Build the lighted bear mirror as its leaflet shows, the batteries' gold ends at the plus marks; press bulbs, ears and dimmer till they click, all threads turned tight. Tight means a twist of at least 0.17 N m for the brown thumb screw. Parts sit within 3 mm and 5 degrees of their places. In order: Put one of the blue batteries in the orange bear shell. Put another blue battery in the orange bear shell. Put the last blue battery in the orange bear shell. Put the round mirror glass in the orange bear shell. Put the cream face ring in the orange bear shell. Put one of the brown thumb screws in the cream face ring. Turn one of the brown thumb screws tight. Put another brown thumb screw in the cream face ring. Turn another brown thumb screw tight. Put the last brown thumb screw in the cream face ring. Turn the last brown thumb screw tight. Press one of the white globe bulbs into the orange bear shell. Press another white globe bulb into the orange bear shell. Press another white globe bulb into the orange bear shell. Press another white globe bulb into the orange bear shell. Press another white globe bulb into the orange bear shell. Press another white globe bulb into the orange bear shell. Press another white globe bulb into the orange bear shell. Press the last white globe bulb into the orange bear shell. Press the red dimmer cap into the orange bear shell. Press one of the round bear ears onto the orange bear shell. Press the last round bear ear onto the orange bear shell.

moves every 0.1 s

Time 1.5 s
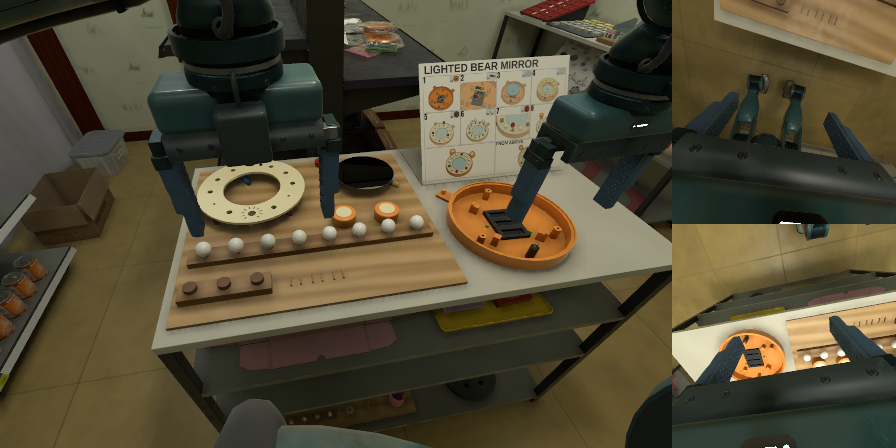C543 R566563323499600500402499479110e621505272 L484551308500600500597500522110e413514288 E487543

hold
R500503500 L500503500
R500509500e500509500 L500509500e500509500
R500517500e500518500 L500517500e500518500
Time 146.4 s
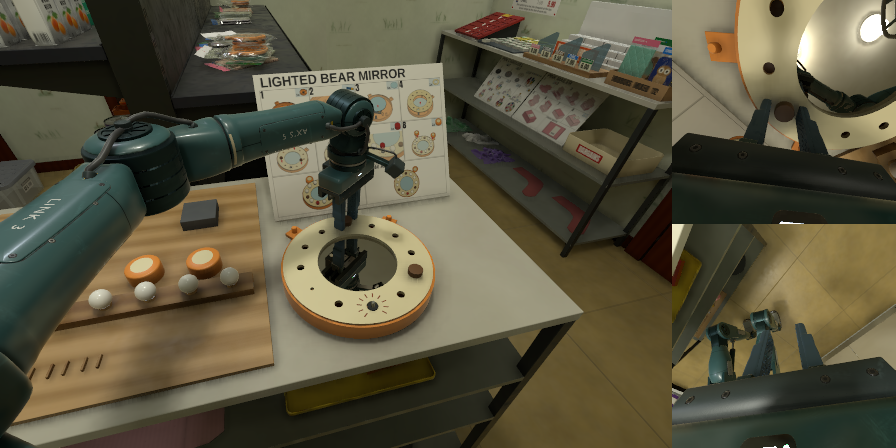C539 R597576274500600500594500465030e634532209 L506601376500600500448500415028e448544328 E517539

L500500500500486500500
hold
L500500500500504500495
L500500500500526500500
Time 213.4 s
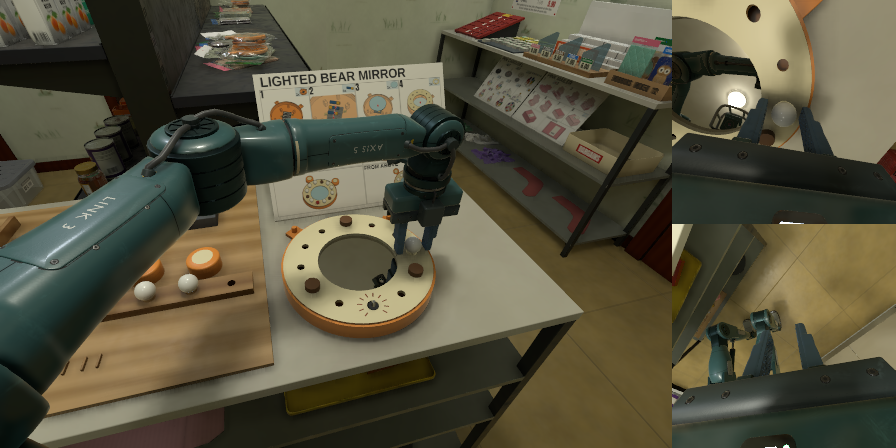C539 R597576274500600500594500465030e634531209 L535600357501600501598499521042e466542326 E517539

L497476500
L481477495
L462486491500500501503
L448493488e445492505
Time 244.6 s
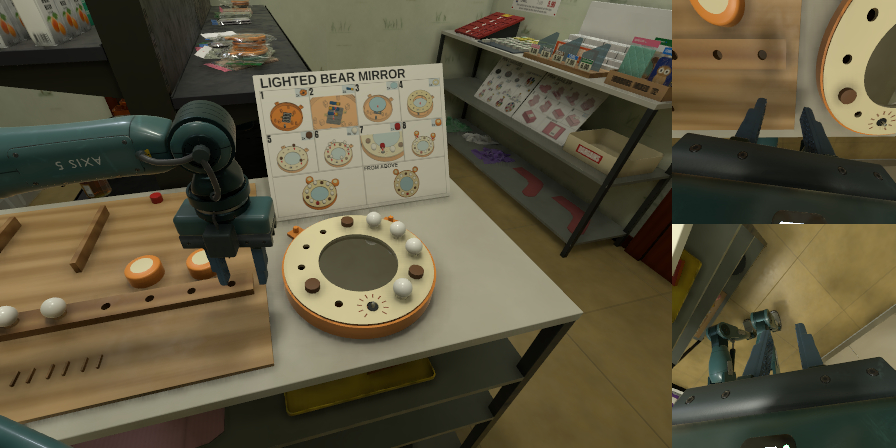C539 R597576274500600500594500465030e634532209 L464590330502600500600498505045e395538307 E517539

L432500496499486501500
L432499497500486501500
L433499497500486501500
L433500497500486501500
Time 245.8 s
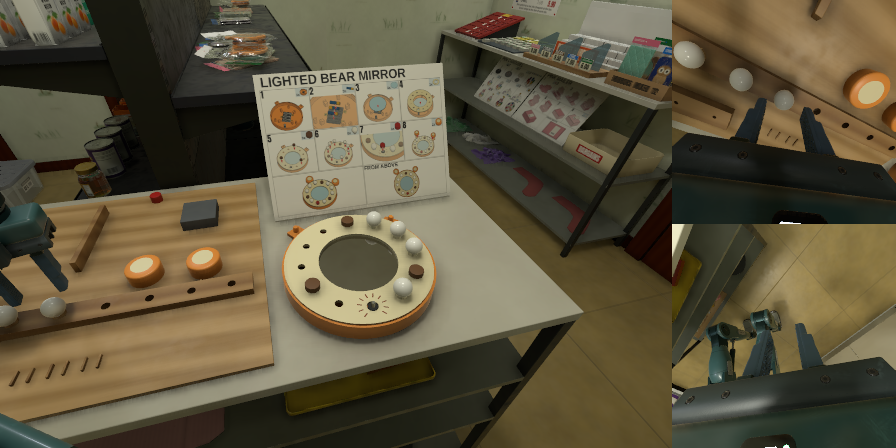C539 R597576274500600500594500465030e634532209 L393593326501600500587499549045e370542254 E517539

hold
hold
L500500500
L500502500
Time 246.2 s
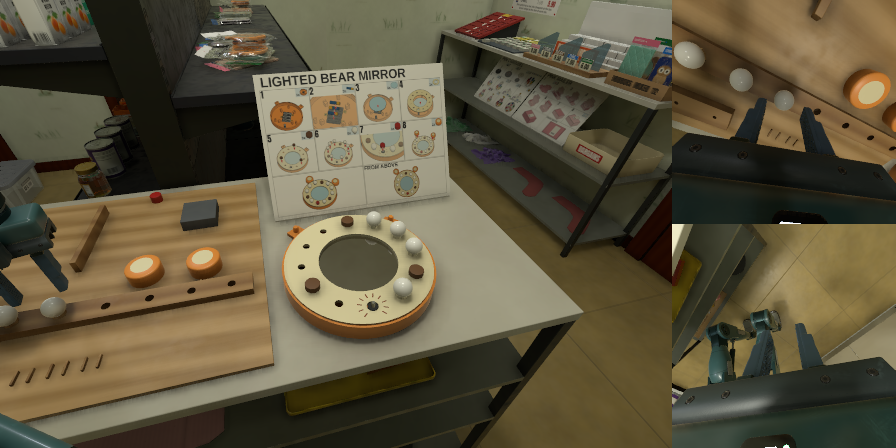C539 R597576274500600500594500465030e634532209 L394593326500600500587500549045e370542254 E517539

L501511500
L501520500
L501522500
L500518500
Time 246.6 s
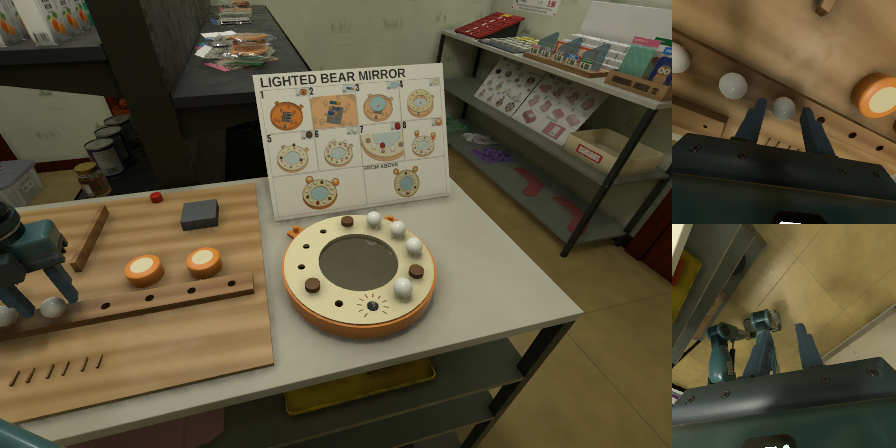C539 R597576274500600500594500465030e634532209 L394601326500600500587500549045e370542255 E517539

L500511499
hold
hold
L500499500500500500460
L500499500500500500460
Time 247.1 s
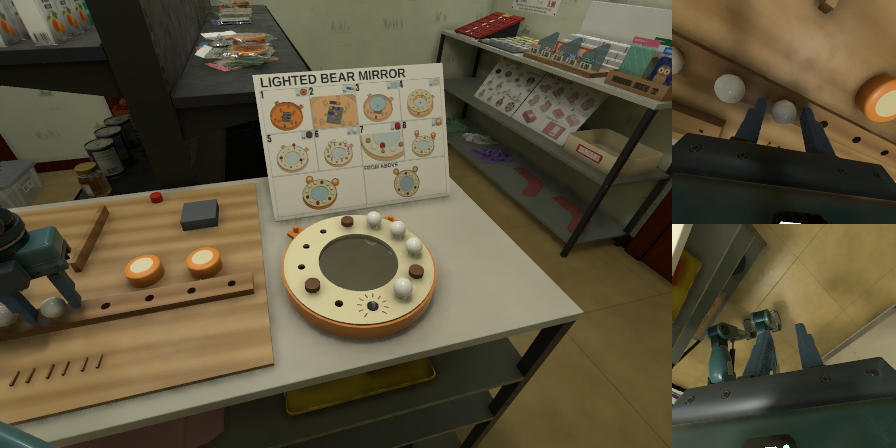C539 R597576274500600500594500465030e634532209 L394603326500600500587500549044e370542255 E517539

L500500500500500500460
L500500500500500500465
hold
hold
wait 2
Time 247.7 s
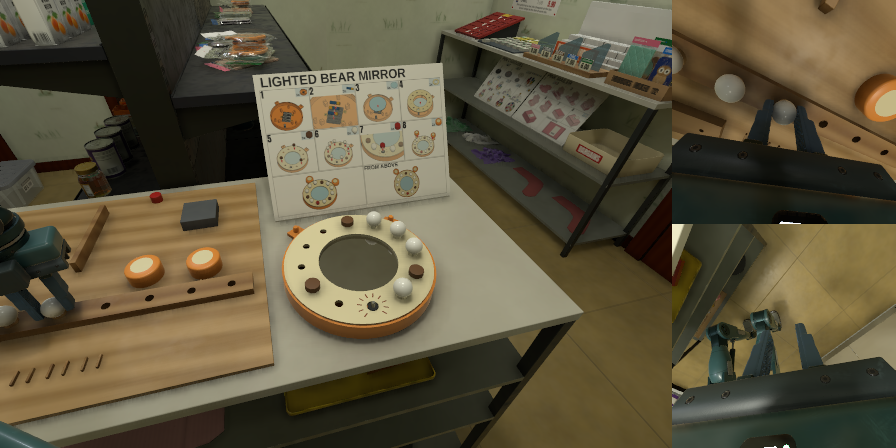C539 R597576274500600500594500465030e634532209 L394603326500600500587500549028e370542255 E517539

L500485500e500503498
L503471502e500504501
L518472508
L535483515
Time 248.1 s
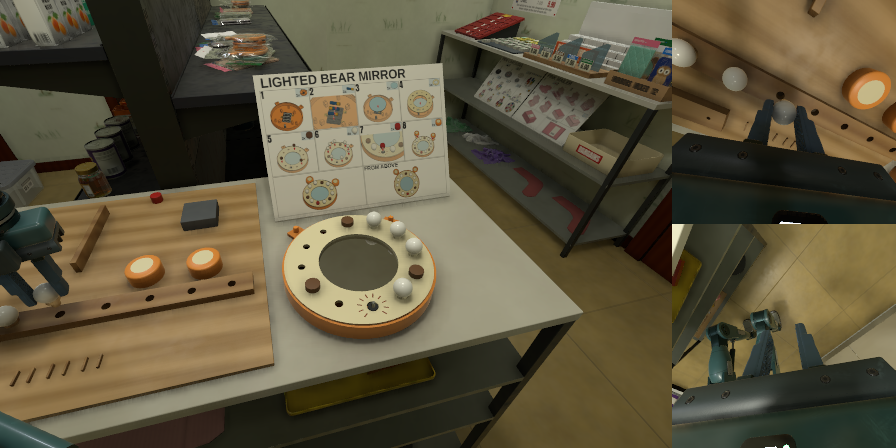C539 R597576274500600500594500465030e634532209 L395595326501600500587499549028e371543257 E517539

L548492522
L555496524
L558497525500500500500
L558497525
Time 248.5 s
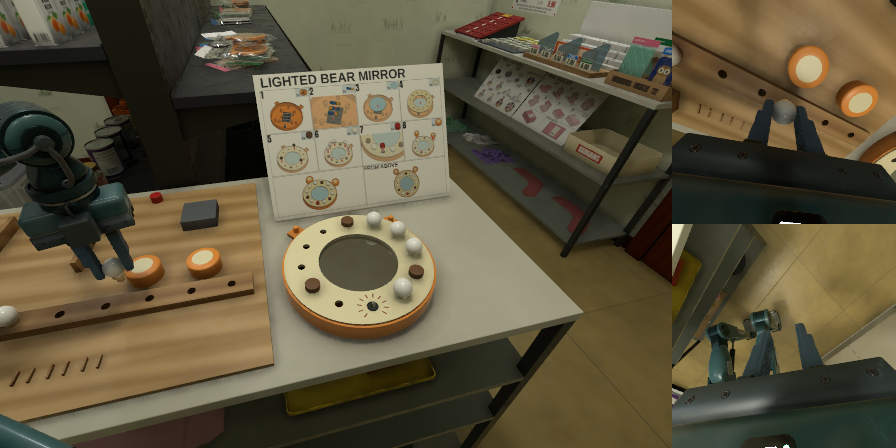C539 R597576274500600500594500465030e634532209 L419591337500600500587500549028e375541277 E517539

L557498525
L557498525e530494550
L557497526e535493549
L557497526e539493546
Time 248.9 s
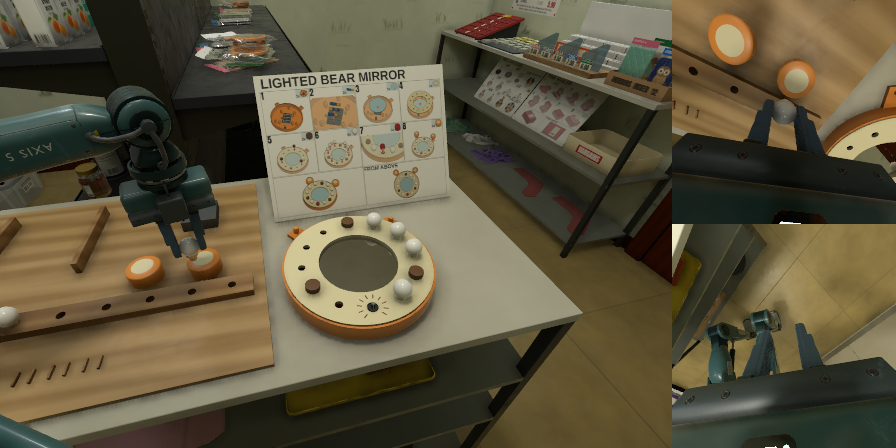C539 R597576274500600500594500465030e634532209 L444591348500600500587500549028e388539299 E517539

L557498525500500500500
L557497526
L557497526
L557497526
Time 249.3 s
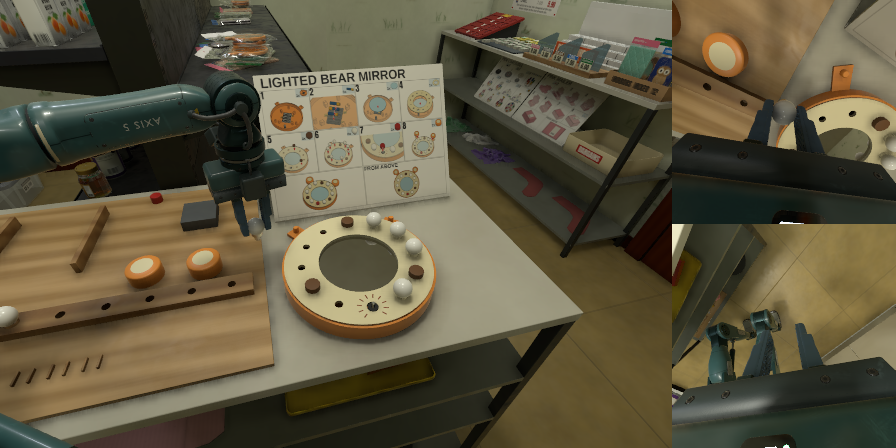C539 R597576274500600500594500465030e634532209 L469589359500600499587501549028e408537317 E517539

L556499525
L553501524
L540507519
L526512512
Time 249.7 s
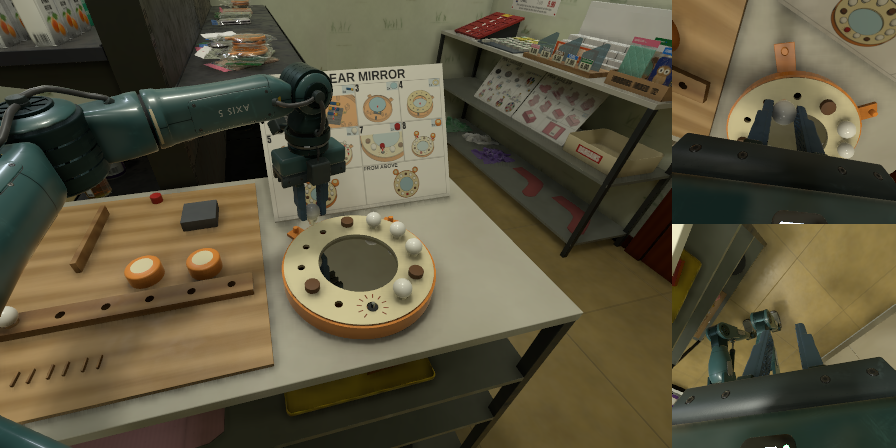C539 R597576274500600500594500465030e634532209 L491590369500600498587501549028e430537326 E517539

L512510506
L503504503
hold
hold
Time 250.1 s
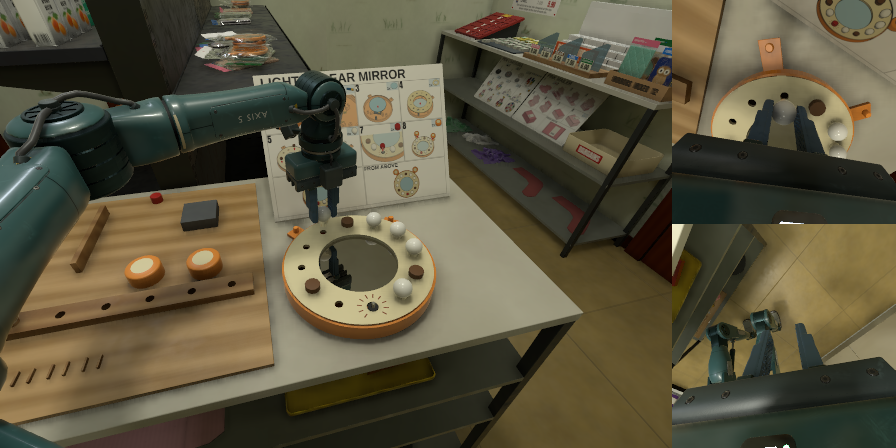C539 R597576274500600500594500465030e634532209 L495593371500600499587500549028e434538327 E517539

L499505500
L499508501
L499509501
L500506501
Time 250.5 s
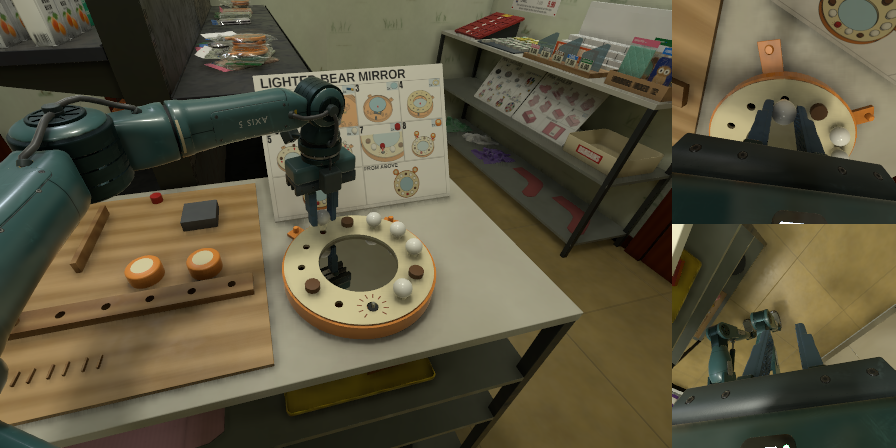C539 R597576274500600500594500465030e634532209 L494595371500600499587500549028e434540327 E517539

L500505500
L500505500
L500505500
L500504500
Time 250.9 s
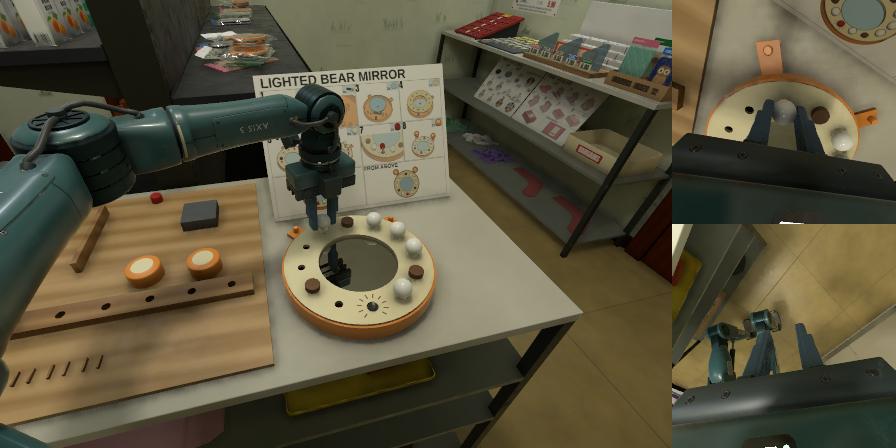C539 R597576274500600500594500465030e634532209 L494597371501600499587500549028e434541327 E517539

hold
L500501500
hold
hold
L500504500
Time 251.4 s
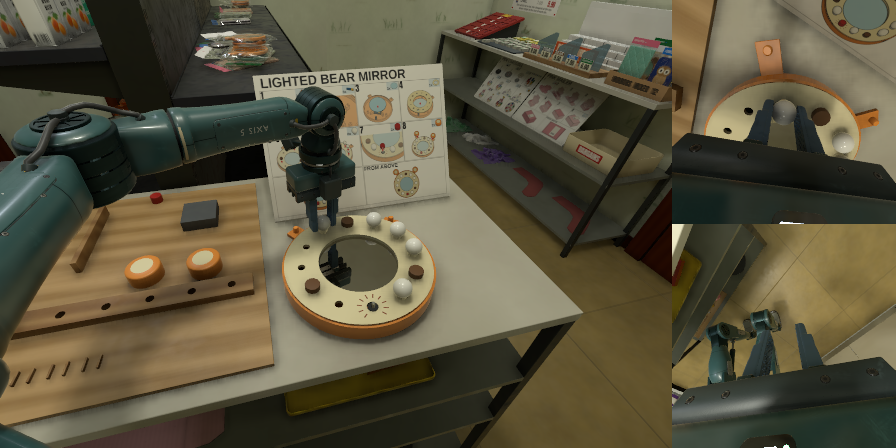C539 R597576274500600500594500465030e634532209 L494598371500600499587500549028e434541327 E517539

L500508500
L500511500
L500514500
L499515500
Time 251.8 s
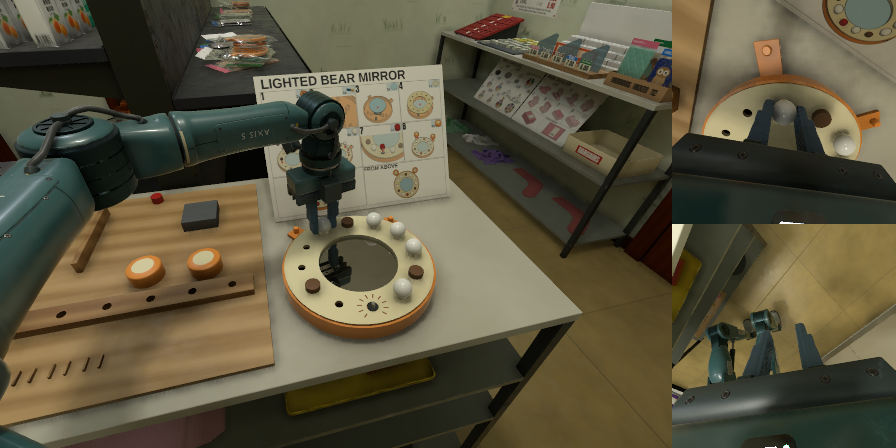C539 R597576274500600500594500465030e634532210 L495600372501600500587499549028e434542327 E517539

L499513500e500501500
L499505500
L499497500
L499496500
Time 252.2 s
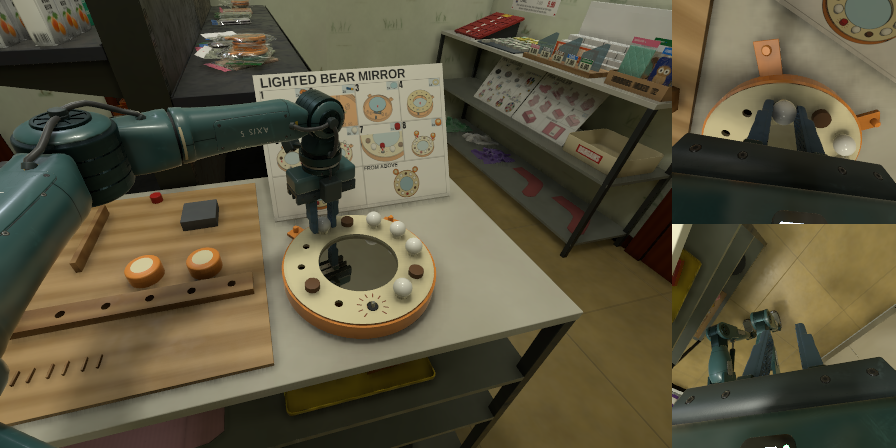C539 R597576274500600500594500465030e634532209 L495599371501600499587500549028e434540327 E517539

hold
hold
L500496500
L500497500
L499500500
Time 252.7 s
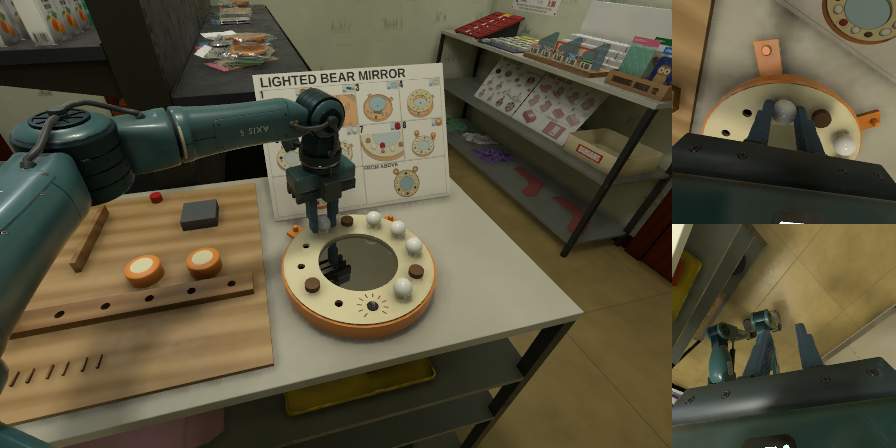C539 R597576274500600500594500465030e634532209 L495599371501600499587500549028e434540326 E517539

L499503500500500500514
L499503500
hold
hold
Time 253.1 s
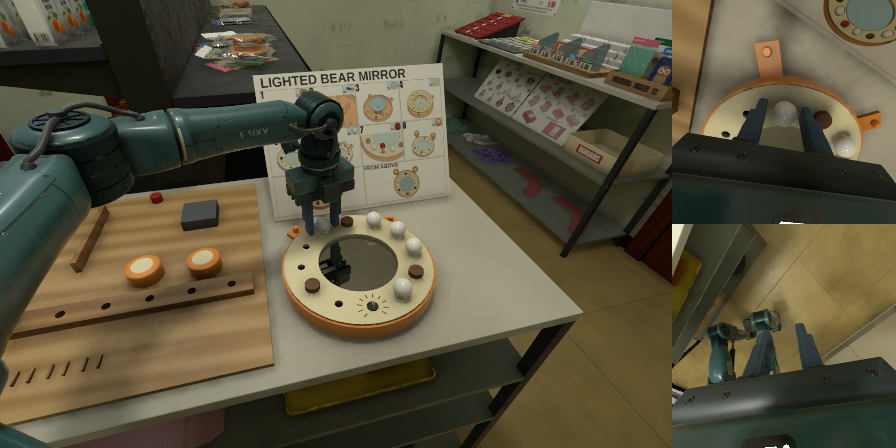C539 R597576274500600500594500465030e634532209 L494600371501600500587499549042e434541327 E517539

L500498499
L500487500
L497476499500498500500
L482477492500491500500
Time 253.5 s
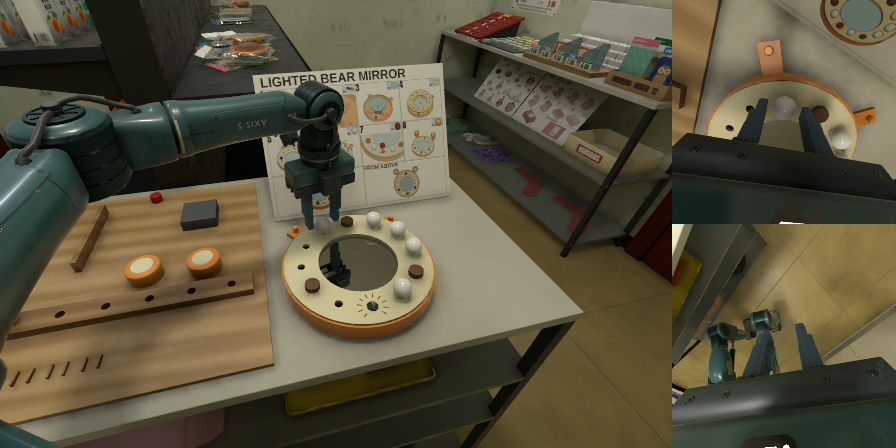C539 R597576274500600500594500465030e634532209 L494595371501600499587500550042e433538326 E517539

L463486484500482500503
L449493479500471500500
L444497476500464500500
L442499475499460500500
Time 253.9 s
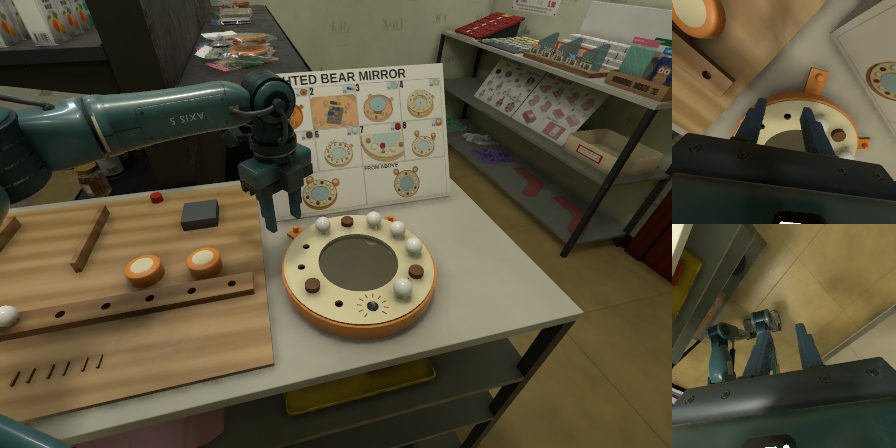C539 R597576274500600500594500465030e634532209 L475590363501600501562499579045e413537319 E517539

L440499475499456500500
L441499475499455500500
L440499474500453500500
L440499475500452500500
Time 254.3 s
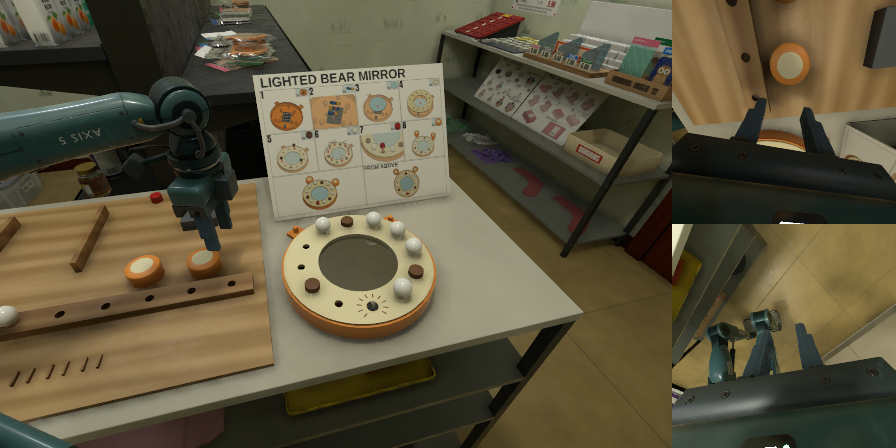C539 R597576274500600500594500465030e634532209 L449590352501600501500499600045e391538303 E517539

L440499475499451500500
L441500475498452500500
L441500475499453501500
L441499475499453501500
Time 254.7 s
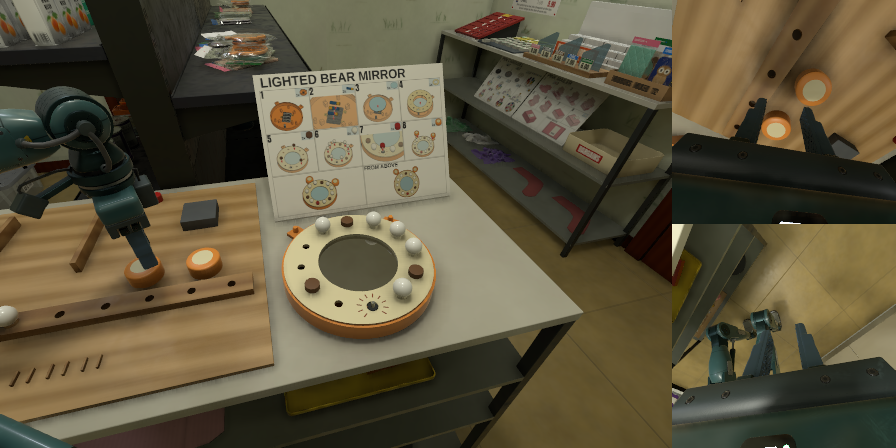C539 R597576274500600500594500465030e634532209 L423590341501600501433500575045e377540281 E517539

L442499476499454500500
Re500500501 L442499476500456500500e487508452
L441499476500458501500e491509453
L442500477500461500500e495507458
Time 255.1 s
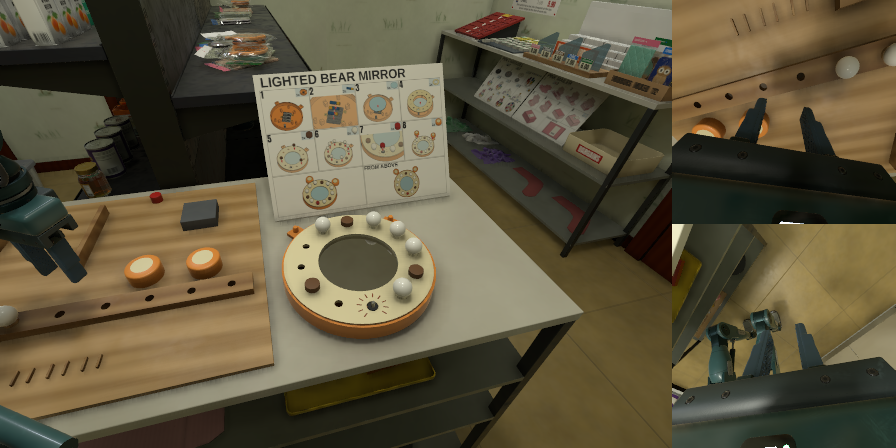C539 R597576274500600500594500465030e634532209 L401589332501600501403500525045e371543260 E517539

L446502478499465500500e498506465
L458509483499474501500
L473514489500485501500
L487510495500494501500
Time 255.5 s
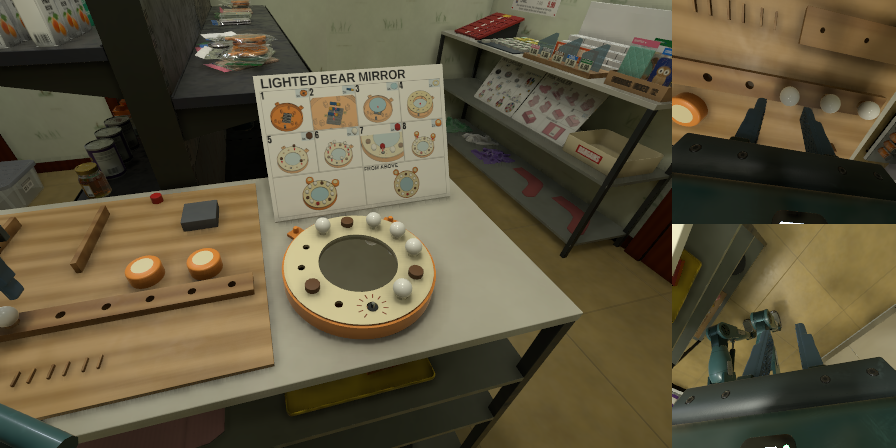C539 R597576274500600500594500465030e634532209 L379593323500600501403501477045e370545248 E517539

L496503498500498500500
L500500500
hold
L500502500
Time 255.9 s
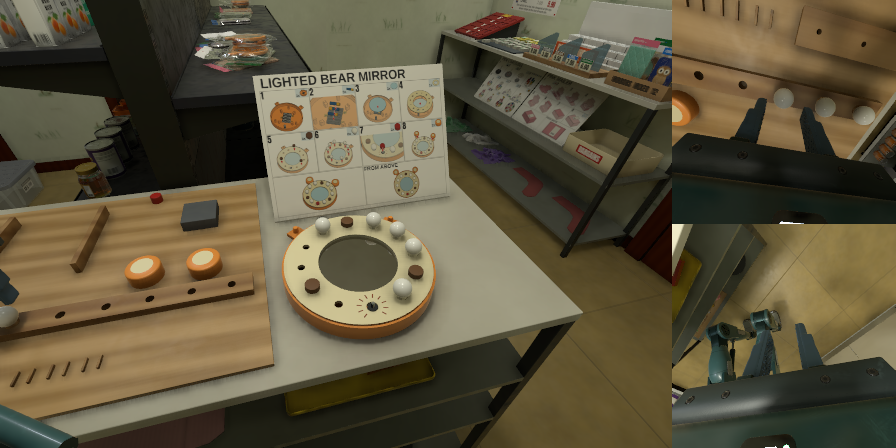C539 R597576274500600500594500465030e634532209 L378594322500600501403501475045e370545247 E517539

L501510499
L502519498
L501522498
L500520499
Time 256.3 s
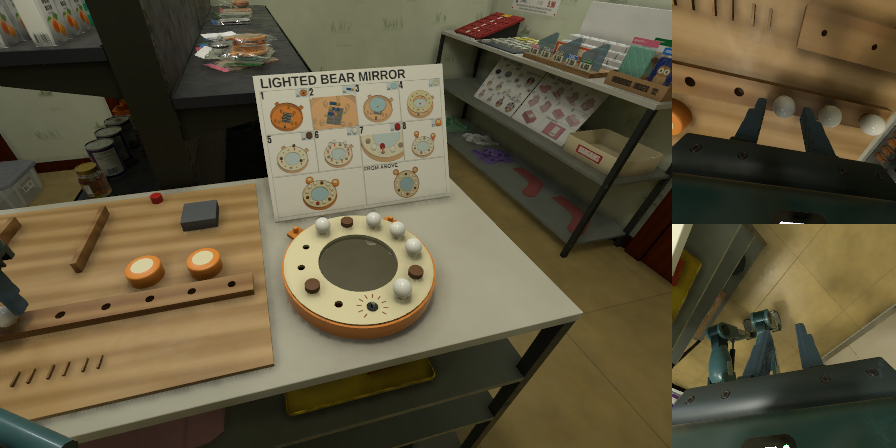C539 R597576274500600500594500465030e634532209 L378599322500600501403500476045e370545246 E517539

L500511500
hold
L500500500
L500500500500500500460
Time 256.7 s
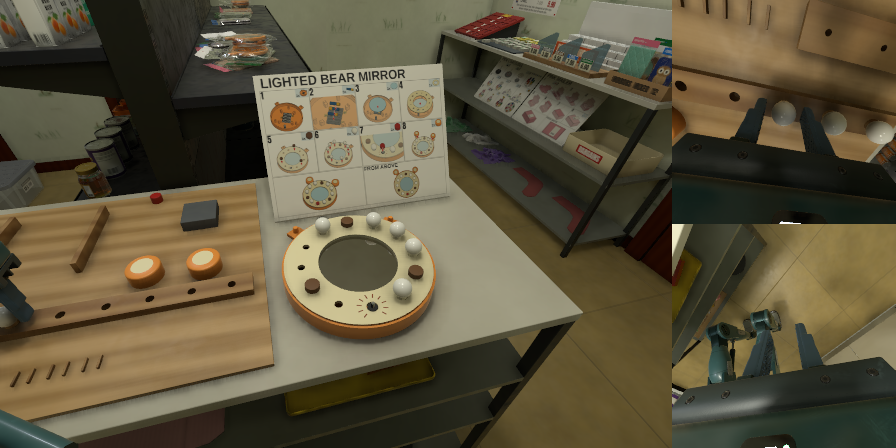C539 R597576274500600500594500465030e634532209 L378603322500600501403500476045e370544246 E517539

L500500500499500500460
L500500500499500500461
hold
hold
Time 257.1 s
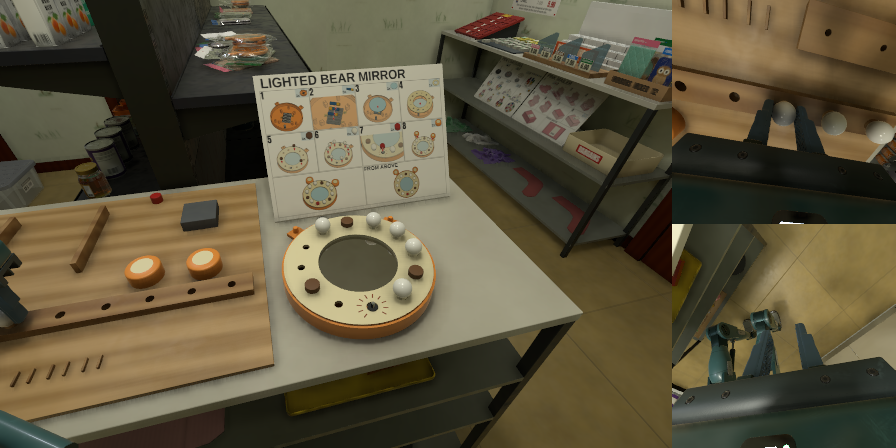C539 R597576274500600500594500465030e634532209 L378603321500600500403500476028e370544247 E517539

hold
L500484500
L503470501e500503501
L520473501e500503506
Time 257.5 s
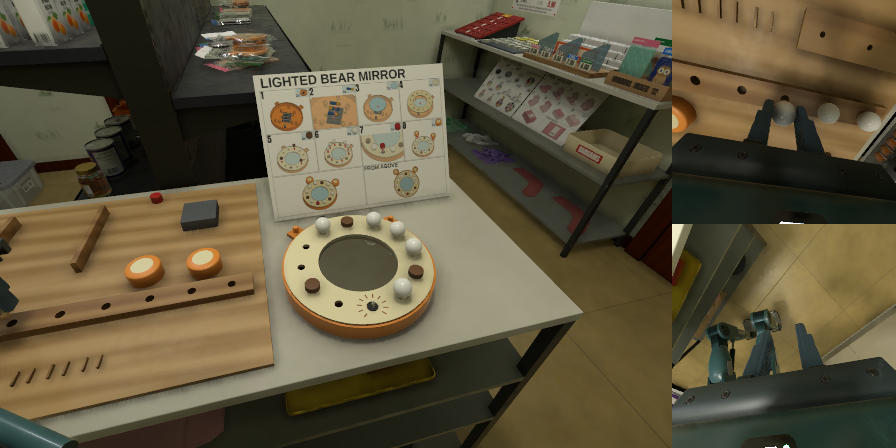C539 R597576274500600500594500465030e634532209 L380595322500600500403500475028e370544247 E517539

L539484503e500500513
L553492503e500498518
L560496503e501498525
L563498502
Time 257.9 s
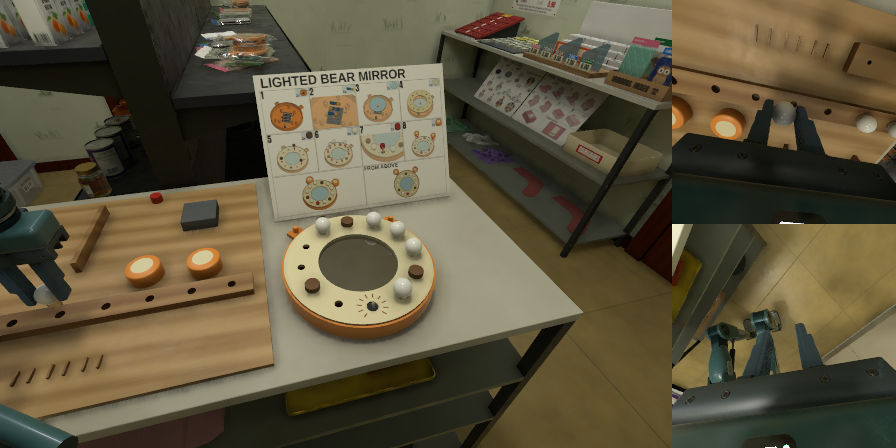C539 R597576274500600500594500465030e634532209 L403592323499600500403500476028e370544254 E517539

L563498503
L563498503
L563497503499500499500
L562498503
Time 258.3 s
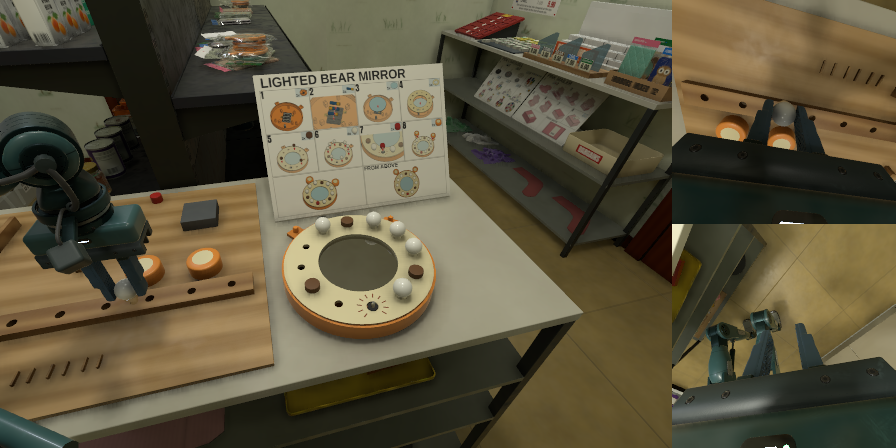C539 R597576274500600500594500465030e634532209 L430591325500600499403500476028e373541272 E517539

L562498503
L562498503500500500500
L562498503e534490554
L562498503e540490552
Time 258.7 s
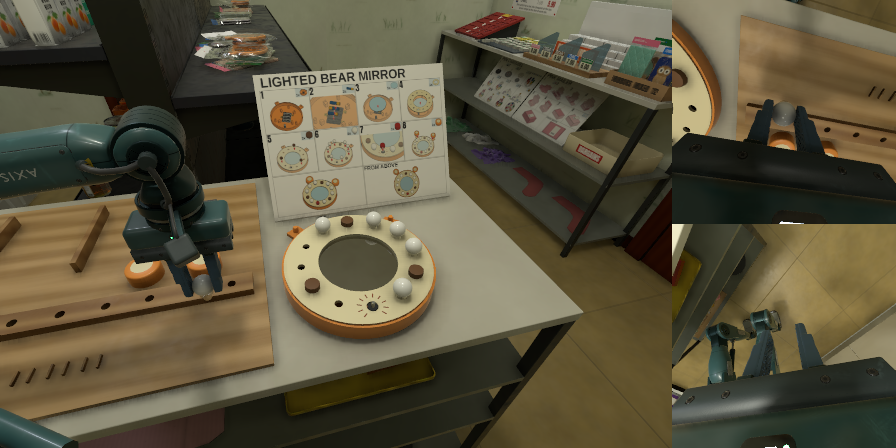C539 R597576274500600500594500465030e634532209 L457590326499600499403499476028e385538296 E517539

L563497504e546489549
L563498503
L562498504
L561499504
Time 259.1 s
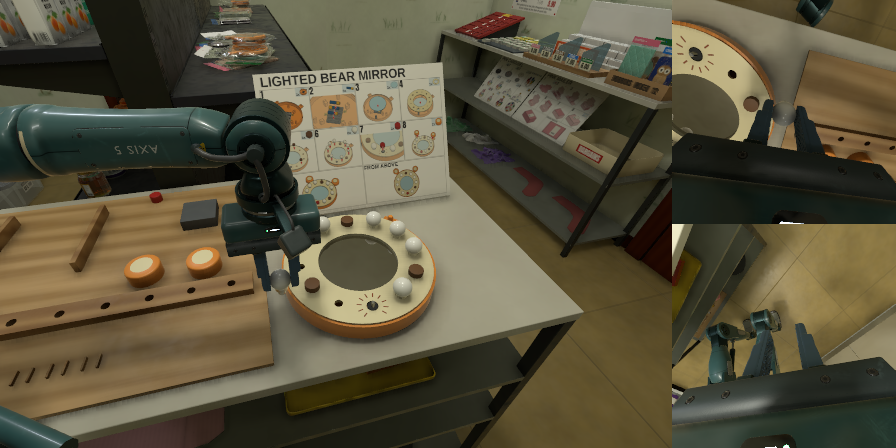C539 R597576274500600500594500465030e634532209 L485589327500600499403499476028e407534316 E517539

L559501504
L546508503
L529513502
L513510501
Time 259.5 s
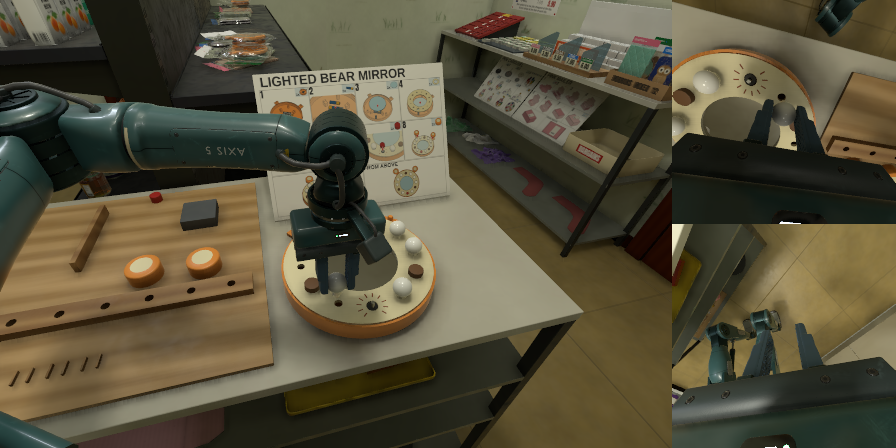C539 R597576274500600500594500465030e634532209 L501592328500600499403500476028e426535325 E517539

hold
hold
hold
L499503500
L499507500
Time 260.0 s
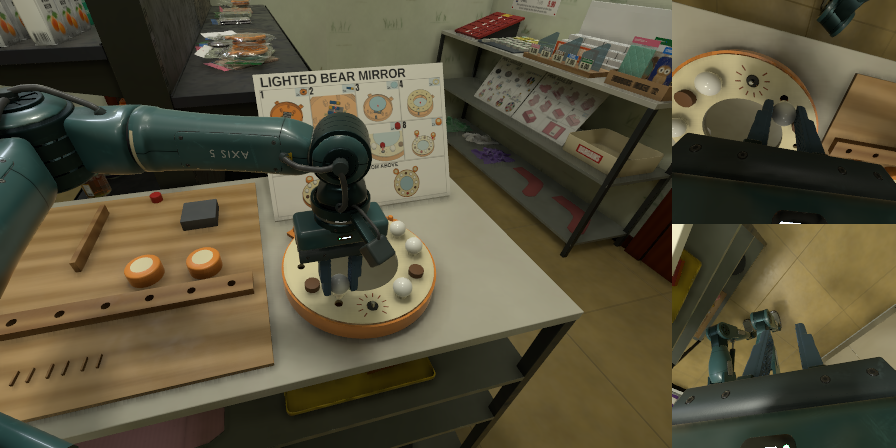C539 R597576274500600500594500465030e634532209 L502593328500600499403500476028e427536325 E517539

L500508500
L500506500
L500505500
L500506500
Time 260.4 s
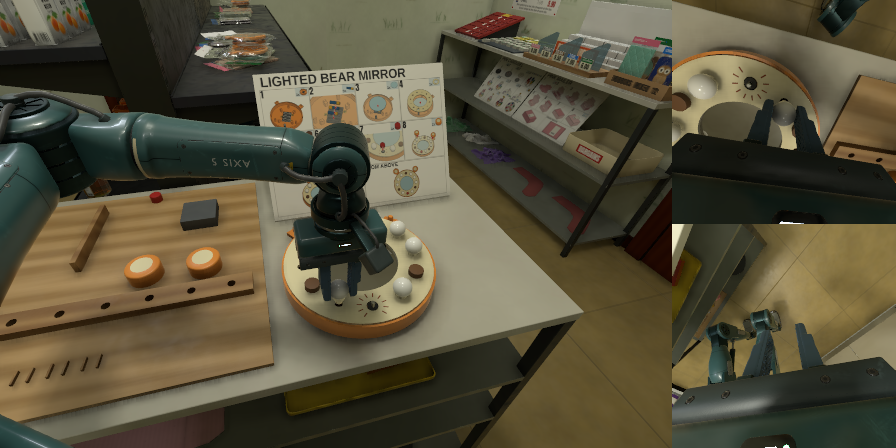C539 R597576274500600500594500465030e634532209 L502596328500600499403500476028e427537325 E517539

L500505500
L500504500
hold
hold
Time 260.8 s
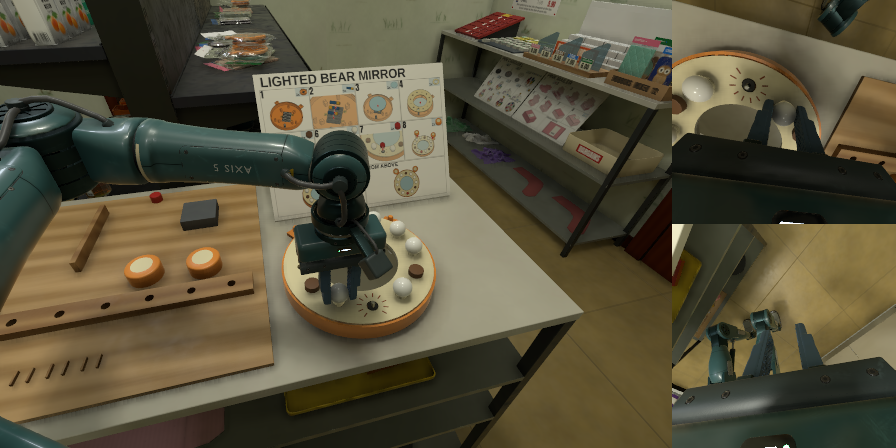C539 R597576274500600500594500465030e634532209 L502598328500600499403500476028e427538325 E517539

hold
L500504500
L500508500
L500512500
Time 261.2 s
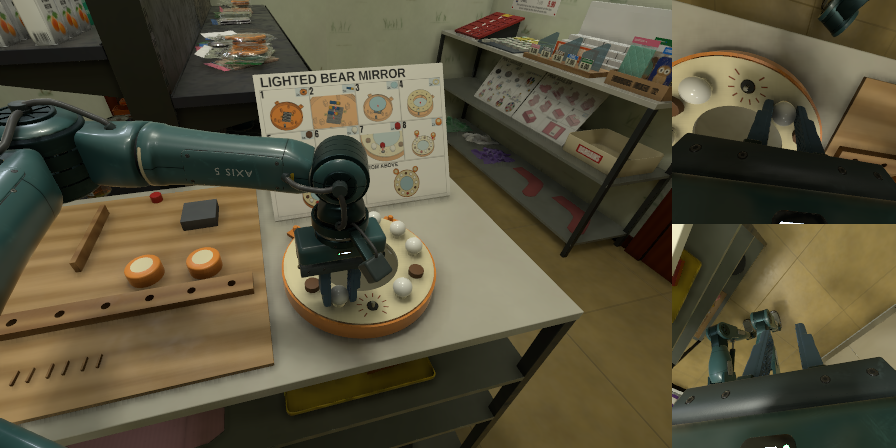C539 R597576274500600500594500465030e634532210 L502599329500600499403500476028e427539325 E517539

L500514500
L499514500
L499512500
L499505500e501498500
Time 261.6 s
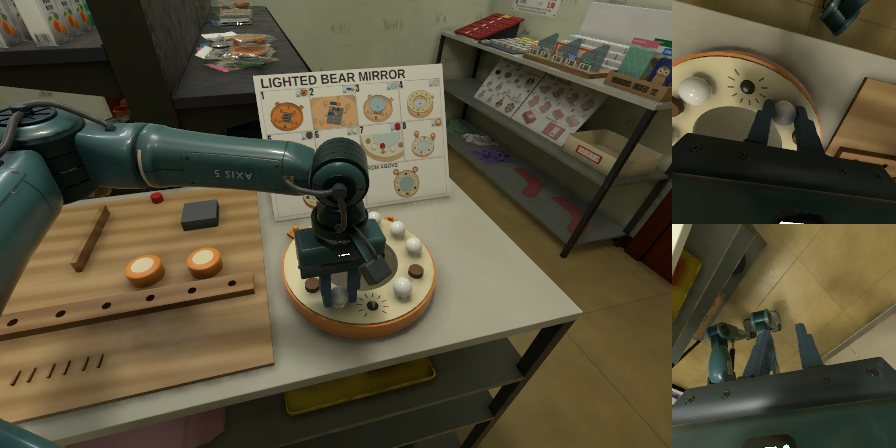C539 R597576274500600500594500465030e634532210 L502599329501600500403501476028e427539325 E517539

L500497500
L500495500
hold
hold
